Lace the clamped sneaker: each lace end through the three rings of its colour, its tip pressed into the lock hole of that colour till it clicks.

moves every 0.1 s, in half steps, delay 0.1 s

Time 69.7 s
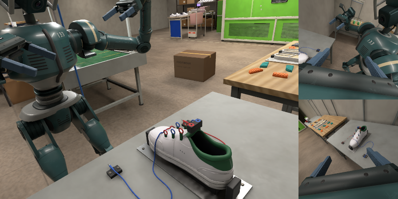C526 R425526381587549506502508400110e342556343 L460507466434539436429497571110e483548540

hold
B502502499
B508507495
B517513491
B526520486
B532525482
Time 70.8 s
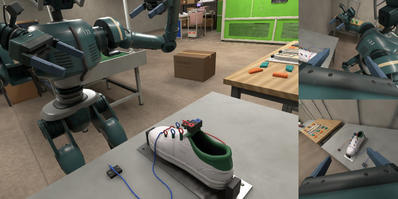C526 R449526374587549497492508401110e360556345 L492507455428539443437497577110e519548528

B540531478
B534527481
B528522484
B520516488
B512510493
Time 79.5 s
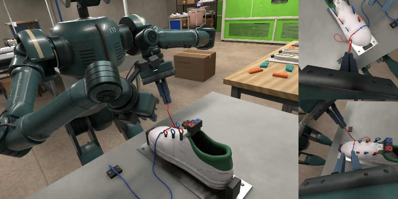C526 R493567368531574559590496457019e409561347 L506574394523593470406529517003e552534458

R508510521 L476496453504528491500
R508516524502496501500 L482498467503520495500
R509520527 L490498484502512496500
R511520528 L496500494
R509516522
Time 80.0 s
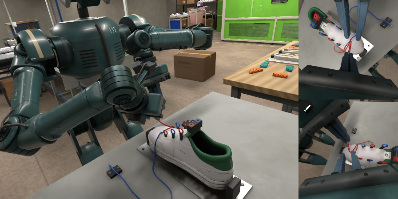C526 R495571373525573563593499464019e414562349 L501573384523592468414534538003e546532448

R507514517 L500500500
hold
R502504505
hold
R500500500
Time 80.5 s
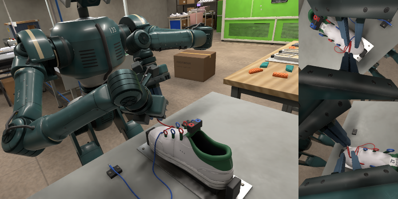C526 R497574377526573563593499463019e414564350 L501573384523592468414534539003e546532448

hold
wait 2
R504500502503498499500
R506500505505496498500
R506500505505496498500
hold
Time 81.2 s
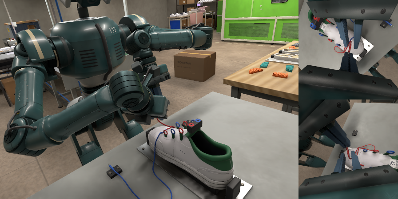C526 R498574378525571565594499465019e415564351 L501573384523592468414534539003e546532448

hold
hold
R500502500500500500481
hold
hold
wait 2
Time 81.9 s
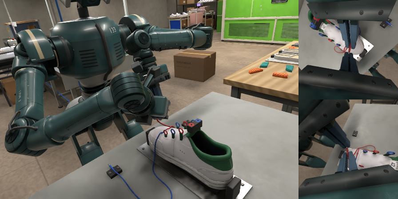C526 R498574378525571566594499466005e416565351 L501573384523592468414534539003e546532448

hold
hold
hold
L500500500500500500513
hold
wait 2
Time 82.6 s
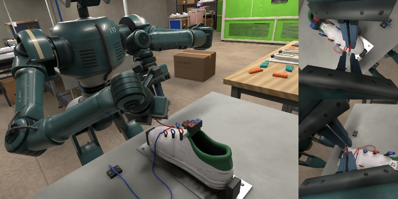C526 R498574378525571566594499466004e415565351 L501573384523592468414534538016e546532448

R499500497500502500500 L501498503
R497502492502508496500 L501494507
R496504485502516492500 L503490508500506500500
R493506477503524490500 L505488504499512497500
R491508472503530488500 L510490494500518496500
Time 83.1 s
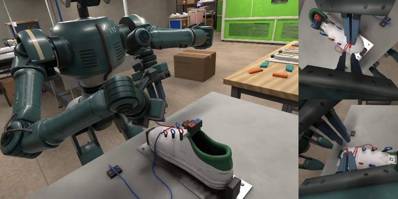C526 R497574376533569564591496458004e412566351 L501571385522592467416535541016e547531449

R491512467504534487500 L511496481498526495500
R490512464505536485500 L511502472498532495500
R490510464505536485500e436530518 L512506470499532493500
R490512466504534487500 L512510470499532493500
R493516468503530488500 L509512471497532492500
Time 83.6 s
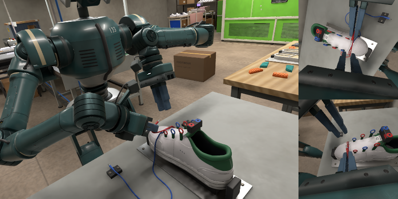C526 R495577367560561552572488432004e396573353 L504571379518591462431539560016e548530452

R501520474503522490500 L508514473496532494500
R509528482503514495500 L508514475498532495500
R511530490 L509514477498528495500
R512526494 L506510483498520495500
R508516497 L505506489499512497500
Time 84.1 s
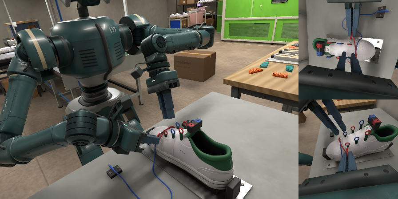C526 R496583361570556544561486422004e389577357 L506575373512589456452544576016e549532453

hold
L500500500500502500500
hold
hold
hold
R504498502501502498500 L500504496
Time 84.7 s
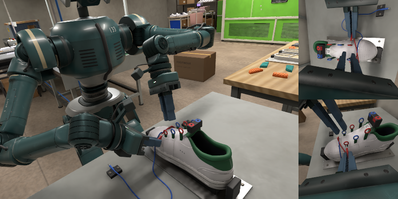C526 R497585361570556544561486422004e389578357 L507575372511589455455545578016e550532454

R507498503 L499512493
R512496508 L496520489
R513494511 L497522488
R513494511 L497520488
R513494511 L499516488
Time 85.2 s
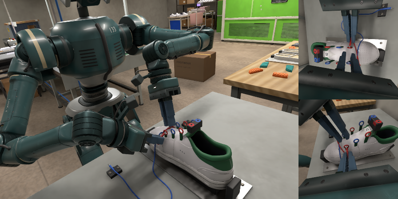C526 R499584363571556544560486421004e391578357 L506579369511589455455545578016e549534452

L500512491
R503498504 L500508496
hold
R502500501
L500500500500500500485
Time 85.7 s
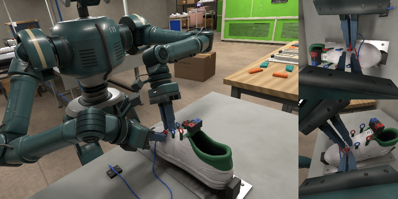C526 R500583364571556544560486421004e392578357 L506582368511589455455545577016e548536451

hold
hold
hold
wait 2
R498500499500500500511
hold
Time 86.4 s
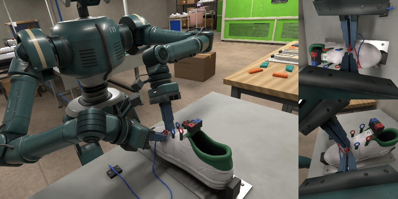C526 R501583364571556544560486421004e393578357 L506582368511589455455545578003e548536451

R500500500
hold
R498498499 L501498503501500498500
R495492496 L505496504502500496500
R492482494 L511492510503500493500
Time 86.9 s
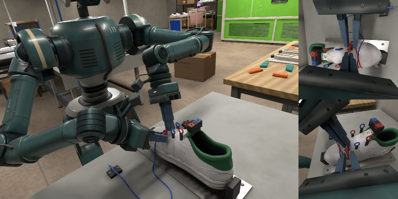C526 R500583364571556544560486421015e392578357 L506581368511589455456545578003e548535451

R490474493497500501500 L517486515508502488500
R494468495495500506500 L520480518508502488500
R504462500489500513500 L521476517503500495500
R516462508488502516500 L519476511494500508500
R524464514484502519500 L517478506487500523500
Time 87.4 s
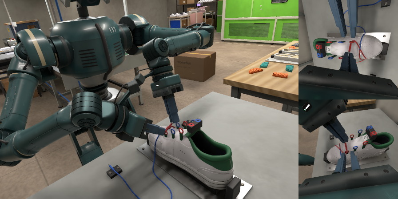C526 R500575363567562540561485422015e394574353 L511577372517589458459545580003e549531452

R526474515487500518500 L513480502483498527500
R526486515489500513500 L511482501483498525500
R524500516494500508500 L506488501486498520500
R522508515 L504492500492500512500
R517512510 L501498498497500505500
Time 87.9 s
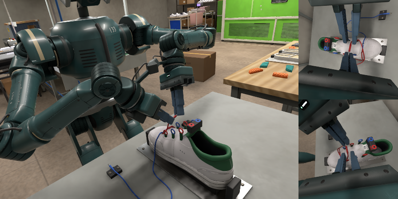C526 R506571367559573534562485423015e406566350 L514572372499585447449545573003e554535464

R509510504 L501500498
L500500500
R501500503
hold
hold
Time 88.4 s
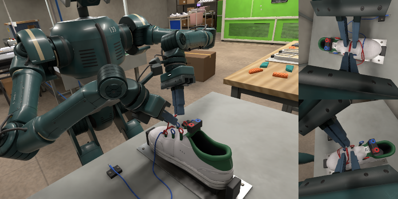C526 R508572368559573534562485423015e408567350 L514572372498584447448545573003e554535465

hold
R500500500500500500485
hold
hold
hold
hold
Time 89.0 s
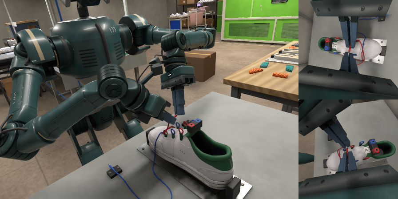C526 R508572368559573534562485423004e408567350 L514572372498584447448545573003e554535465

hold
hold
hold
L500500500500500500513
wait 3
L501498503
R501500498497500501500 L505494507
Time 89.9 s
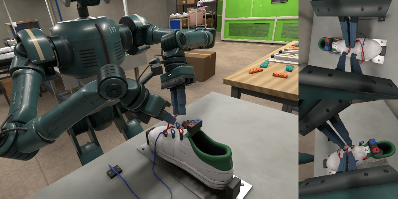C526 R508572368559573534562485423004e408567350 L514572372498585447448545573016e554535465

R502500496492500503500 L512490512499500506500
R503500495482500505500 L519490516498500514500
R503498493474498508500 L522494515496502522500
R504498491469498509500 L523500511497502530500
R505498489464500510500 L523506507496502536500
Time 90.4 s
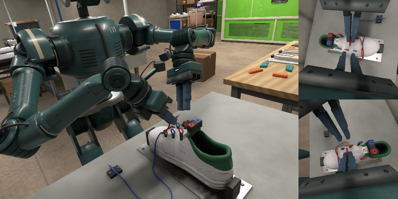C526 R509572367556580523563477426004e410564349 L518570376488583445444540573016e556536472

R506498487462500510500 L521510501493502537500
R505496489464498511500 L518516500493502539500
R505496489464498511500 L515520496494502539500
R505498489466500510500 L512522494494502535500
R505502489469500509500 L509520495495502529500
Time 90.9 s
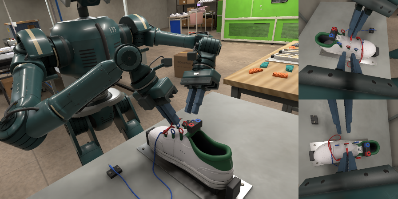C526 R510571364547588495567460437004e418556347 L523574376460571442434522572016e557545481

R503508493477500507500 L506514496496500522500
R502514496487500505500 L504508497498500513500
R501512498 L500504500500500504500
R500508500
R500504500
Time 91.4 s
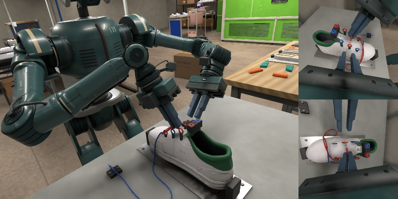C526 R511574363543588482569455443004e421553348 L524577375451563441432514572016e555550483

hold
hold
R504502502500498500500 L497504496
R506504505 L493506492
R511506510 L488510488
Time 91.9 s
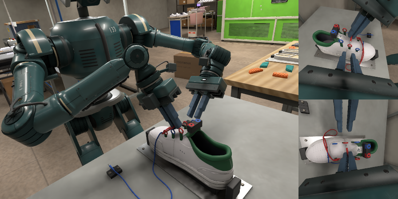C526 R511574363543588483570455444004e421553348 L524578375451564441432514572016e555550483

R513506511 L485512484
R515506511e514510509 L485514484
R513506511 L487510485
R507504508 L491508491
R505502504 L494504495
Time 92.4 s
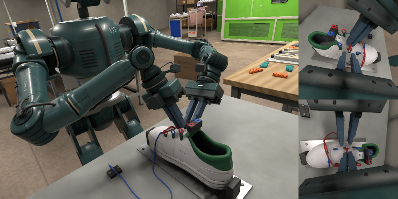C526 R514576366543589483570455444004e425555350 L520580371451564441432514572016e554552479

hold
hold
L500500500502500501485
hold
hold
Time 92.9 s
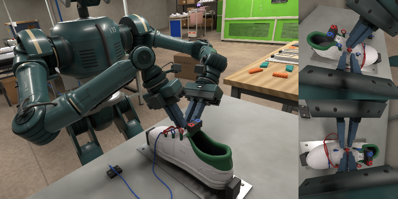C526 R515576366543588483570455444004e425555350 L520581371450564441432514572009e554552478

hold
hold
hold
R500500500501500498511
hold
hold
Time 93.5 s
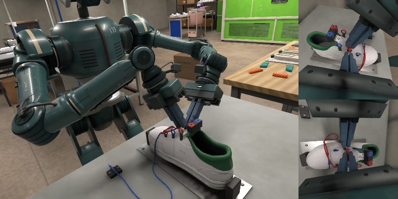C526 R515576366544588483569455444011e425555350 L520581371451564441432514572003e554552478

hold
R498496499 L504502502
R494492499 L507502503
R491482500 L513504511
R487474500502500496500 L517508515499500497500
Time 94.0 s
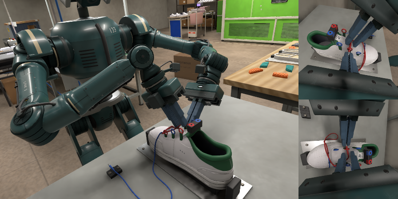C526 R514575366544588483569455444015e425555350 L521581371450564441432514572003e554552478

R488472501506500492500 L521504517503502495500
R493474501513500486500 L522496515508500488500
R502478501521498479500 L519486511516500481500e510460489
R507484499526498475500 L512478508522500477500
R509484500526500473500 L506468501524500474500
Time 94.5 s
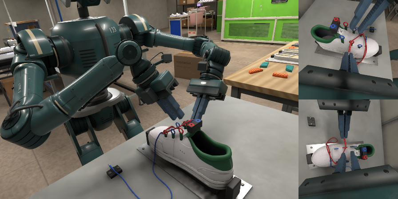C526 R513568366555583493564453439015e419556348 L526580375457573447434515573003e556548480

R509484500526500473500 L503464495525500472500
R512486499524500474500 L498462490524500474500
R513492500519500478500 L495462487521500475500
R518500504514500485500 L496470489516500481500
R523508507506500492500 L497480492511500487500
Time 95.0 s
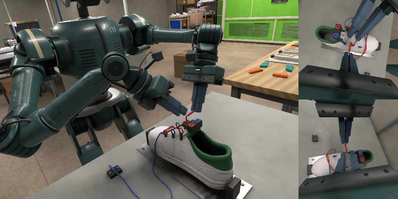C526 R515565366572569509553454429015e411563349 L526570373477590463437515577003e555535467

R523512507502498496500 L498490495
R517512506 L499496497501500498500
R509508504
hold
hold
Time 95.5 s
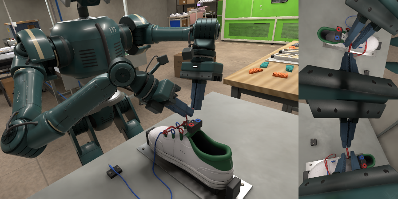C526 R520567368574567511553454429015e413565351 L525569372480592466438515577003e554531463

R501500498
hold
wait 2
R499500502500500500485
hold
R500500500
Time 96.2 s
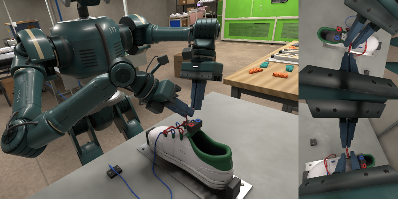C526 R520567367574567511553454429012e413565351 L525569372480592466438515577003e554531463

hold
hold
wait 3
L500500500500500500510
hold
hold
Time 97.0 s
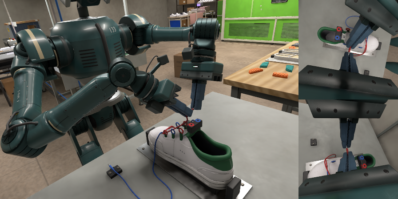C526 R520567367574567511553454429004e413565351 L525569372480592466438515577003e554531463

hold
R497500496504500500500 L503498504
R490498489508496502500 L505494507
R480496477513492504500 L506490505499500497500
R468494465522488506500 L502486501497500492500
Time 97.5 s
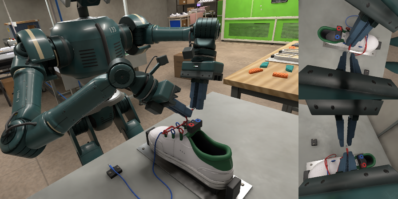C526 R519567366573567514554456428004e412565350 L526568373480592466438515577013e554531464

R456496457529486505500e472502493 L495488493496498485500
R449500453532482507500 L484492483496496480500
R452504457531482506500 L476496475495496478500
R459510460526484506500 L475500473493498477500
R471520468520488505500 L475504473493498477500
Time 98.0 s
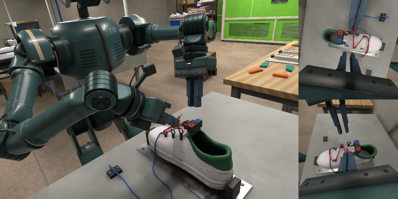C526 R508567356566564540565477428004e405565349 L523565370494593463439526575013e553528460

R489528477512494503500 L475506473493496477500
R505534485506498501500 L476508475494496480500
R512534488 L480510477494498480500
R512528493 L484508481496498485500
R509518495 L490504489498498490500
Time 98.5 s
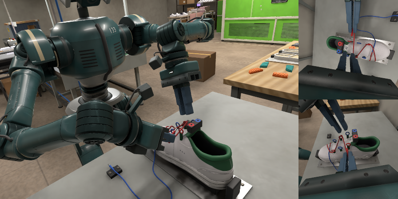C526 R506574350562560550570486430004e406566349 L517567363513590458444542571013e548525451

R505508498 L495502496
hold
R500500500
hold
hold
hold
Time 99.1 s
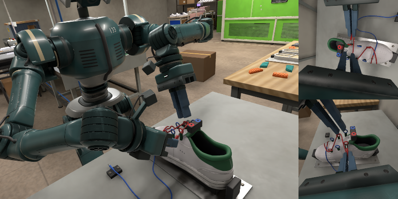C526 R507576349562560550570485430004e406567350 L516568362517589457445545571013e547525449

R501498503 L499504497
R505496504499498502500 L499508493498500499500
R509494509 L497516488
R512492512 L497520483
R514492513 L499520484
R512494512 L499516488
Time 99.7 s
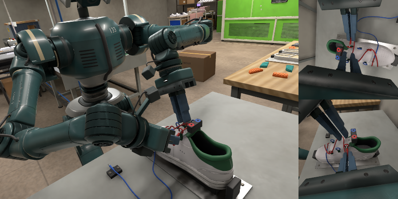C526 R508575351561561550571486431004e408566350 L515571359518588456445546570013e546526447

R506496510 L499512493
R504498506 L500506496
L499502497
hold
L501500498500502500488
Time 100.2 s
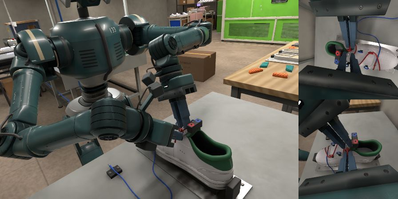C526 R510574353562561550571486431004e410566350 L515573357518588456445546570013e545528446

hold
hold
L500500500
hold
hold
hold
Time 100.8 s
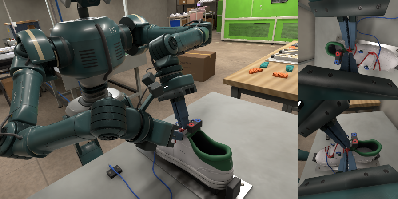C526 R510574353562561550571486431004e410566350 L515573357517588456446546571003e545528446

R500500500500500500511
hold
hold
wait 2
R497494496 L503498504501500498500
R492486494 L507494508504500495500
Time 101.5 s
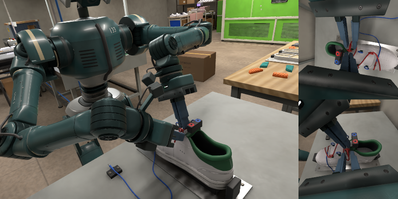C526 R510574353562561550571486431015e409566350 L515573357517588456446546571003e545528446

R485474489 L513486515507500490500
R482464482 L517480519509502486500
R475452477503500499500 L519468520504504491500
R470446475505500498500 L519456516496504500500
R468438474505500498500 L518444509486504511500
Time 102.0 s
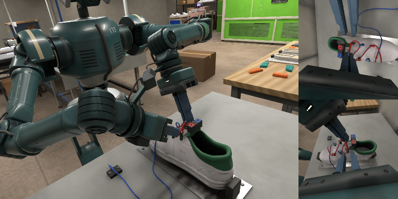C526 R506567349562560550570486430015e407563348 L519569361523589460451546574003e546524447

R466434473505502498500 L512440503477504520500
R465434472505502498500 L502440496473504525500e527498551
R465436472505500498500 L490442489472504526500
R468434474505500498500 L477440478472506526500
R474432476505502498500 L467444471472506526500
